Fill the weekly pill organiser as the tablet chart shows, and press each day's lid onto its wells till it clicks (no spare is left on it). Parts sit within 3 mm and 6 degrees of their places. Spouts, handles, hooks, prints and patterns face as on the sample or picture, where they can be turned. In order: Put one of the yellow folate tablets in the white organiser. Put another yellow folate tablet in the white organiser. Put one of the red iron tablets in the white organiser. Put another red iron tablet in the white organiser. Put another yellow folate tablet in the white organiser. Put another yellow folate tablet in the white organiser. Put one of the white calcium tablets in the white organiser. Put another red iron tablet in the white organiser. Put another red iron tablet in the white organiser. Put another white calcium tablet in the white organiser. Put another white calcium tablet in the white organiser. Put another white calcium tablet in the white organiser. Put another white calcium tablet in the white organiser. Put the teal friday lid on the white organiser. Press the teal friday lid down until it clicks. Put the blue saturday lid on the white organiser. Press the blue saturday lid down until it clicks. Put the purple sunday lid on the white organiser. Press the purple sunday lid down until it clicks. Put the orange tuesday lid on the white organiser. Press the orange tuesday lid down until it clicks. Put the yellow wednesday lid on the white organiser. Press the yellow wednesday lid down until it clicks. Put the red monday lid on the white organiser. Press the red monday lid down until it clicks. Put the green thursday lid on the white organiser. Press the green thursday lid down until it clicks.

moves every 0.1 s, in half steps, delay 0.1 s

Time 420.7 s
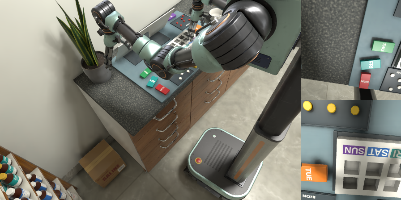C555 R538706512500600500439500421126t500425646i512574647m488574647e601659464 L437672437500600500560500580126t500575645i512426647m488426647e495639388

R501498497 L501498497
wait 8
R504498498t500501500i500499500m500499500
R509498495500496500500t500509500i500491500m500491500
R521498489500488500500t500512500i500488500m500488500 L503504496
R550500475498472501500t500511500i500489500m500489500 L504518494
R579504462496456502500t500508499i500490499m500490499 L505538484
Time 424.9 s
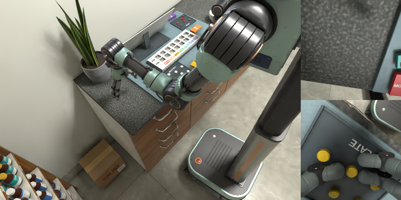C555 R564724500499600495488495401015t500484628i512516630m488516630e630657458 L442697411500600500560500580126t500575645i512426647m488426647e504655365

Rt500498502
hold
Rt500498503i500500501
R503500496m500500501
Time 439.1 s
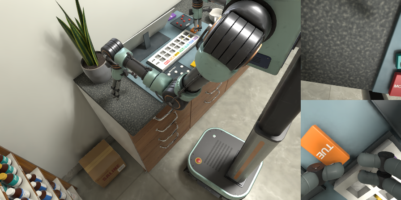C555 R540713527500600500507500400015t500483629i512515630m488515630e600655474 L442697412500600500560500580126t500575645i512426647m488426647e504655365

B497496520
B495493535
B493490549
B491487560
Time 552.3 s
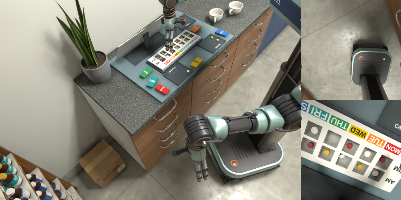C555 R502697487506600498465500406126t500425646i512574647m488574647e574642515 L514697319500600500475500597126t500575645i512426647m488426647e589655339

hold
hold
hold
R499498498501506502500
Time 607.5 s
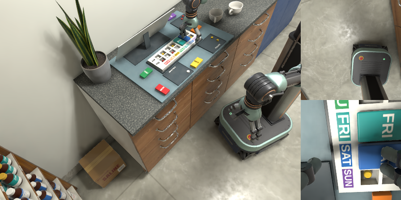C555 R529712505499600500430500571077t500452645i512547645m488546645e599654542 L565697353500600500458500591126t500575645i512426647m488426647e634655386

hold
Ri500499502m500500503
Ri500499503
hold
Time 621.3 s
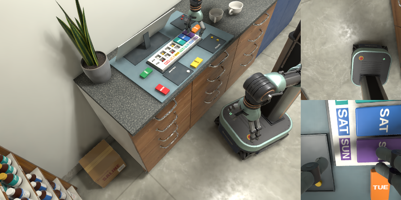C555 R537709514502600498430503571060t500462646i512539647m488539647e602645558 L564697353500600500458500591126t500575645i512426647m488426647e635655386

R520500597504498503500i500495500m500495500
R521500599504498503500t500505499i500497499m500497499
R517500577t500502500i500498500m500498500
R510504546501498502500t500505499i500496499m500496499
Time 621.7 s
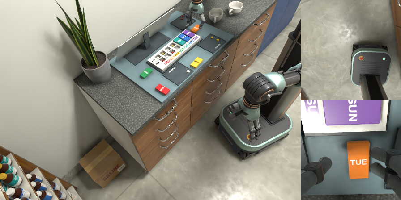C555 R540710533500600500428501569049t500467645i512533646m488533647e599624576 L564697353500600500458500591126t500575645i512426647m488426647e634655386

R506512520t500500501i500499500m500499500
R505514504t500499500
R504510498
hold
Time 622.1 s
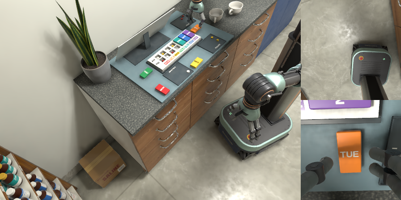C555 R540712537500600500428500569047t500468646i512531646m488532646e598618579 L564697353500600500458500591126t500575645i512426647m488426647e634655386

R503500501
hold
hold
hold
hold
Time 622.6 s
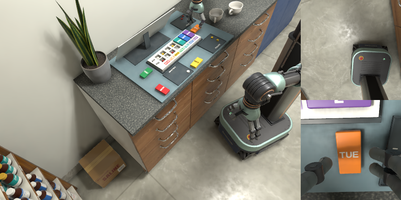C555 R540713537500600500428500569048t500467645i512531646m488532646e599619579 L564697353500600500458500591126t500575645i512426647m488426647e634655386

R504502500
R505508502
R506520504
R505530502
R504530500
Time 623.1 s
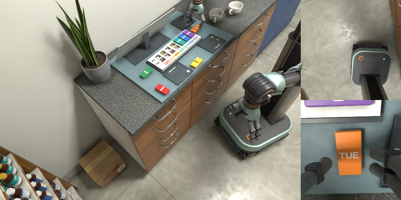C555 R541715538500600500428500569048t500467645i512531646m488532646e600622578 L564697353500600500458500591126t500575645i512426647m488426647e634655386

R504520498
R502510499
Rt500504500i500497500m500496500
Rt500505500i500496500m500495500
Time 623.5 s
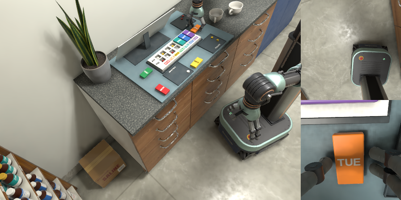C555 R541720538500600500428500569048t500467645i512531646m488532646e604628574 L564697353500600500458500591126t500575645i512426647m488426647e634655386

Ri500496500
Rt500505500i500496500m500495500
Rt500505500i500496500m500495500
Rt500505500i500496500m500495500
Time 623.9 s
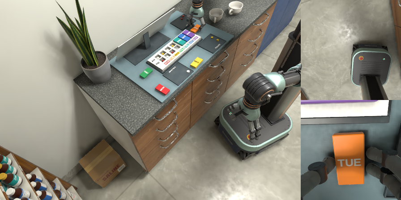C555 R541720538500600500428500569038t500472645i512527646m488527646e604628574 L564697353500600500458500591126t500575645i512426647m488426647e634655386

Rt500499500i500496500m500501500
Rt500503499i500499500m500498499
Rt500509498i500495499m500494499
Rt500514496i500492498m500490498
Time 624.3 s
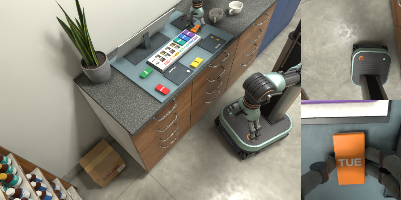C555 R541720538500600500428500569035t500473646i512525646m488525647e604628574 L564697353500600500458500591126t500575645i512426647m488426647e634655386

hold
R504490498t500514496i500490497m500489497
R504480498t500513496
R502462499500502500500
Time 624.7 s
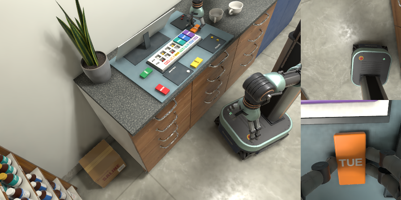C555 R541720538500600500428500569032t500476645i512525646m488525647e603628575 L564697353500600500458500591126t500575645i512426647m488426647e634655386

R500448496500504500500
R492448479500514500500
R480460461500526500500
R466476439500544500500
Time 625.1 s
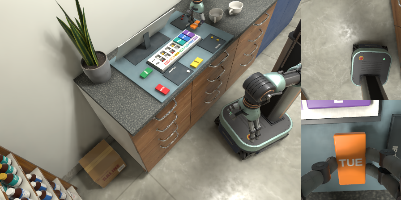C555 R540711536500600500431500572032t500476645i512525646m488525647e598618579 L564697353500600500458500591126t500575645i512426647m488426647e634655386

R456488422500556500500
R443496410500566500500
R432498402500572500500
R420498397501580502500
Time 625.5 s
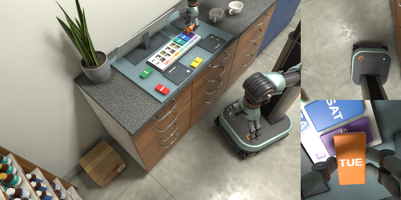C555 R529708519500600500469500595032t500476645i512525646m488525647e596646555 L564697353500600500458500591126t500575645i512426647m488426647e634655386

R419498402501578502500
R414496407501580502500
R408496412500580500500
R405496418500578500500
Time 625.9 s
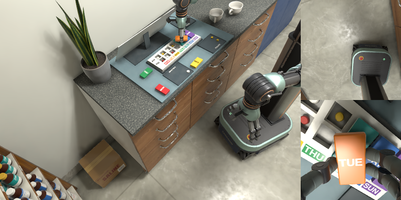C555 R514708501500600500517500599032t500476645i512525646m488525647e587654533 L564697353500600500458500591126t500575645i512426647m488426647e635655386

R406498426501574502500
R424498442501560502500
R447502462501542502500
R474508484501522502500
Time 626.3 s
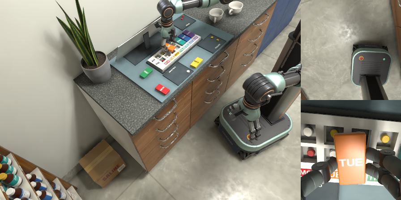C555 R495708486501600500563499577032t500476645i512525646m488525647e570649511 L564697353500600500458500591126t500575645i512426647m488426647e635655386

R491514496499510503500
R501512502
R503508501
hold
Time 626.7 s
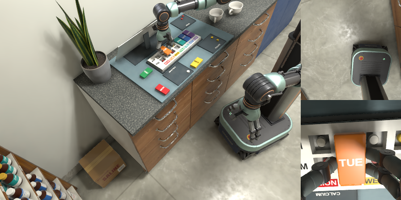C555 R491711484500600500571500570032t500476645i512525646m488525647e567647507 L564697353500600500458500591126t500575645i512426647m488426647e635655386

hold
hold
hold
hold
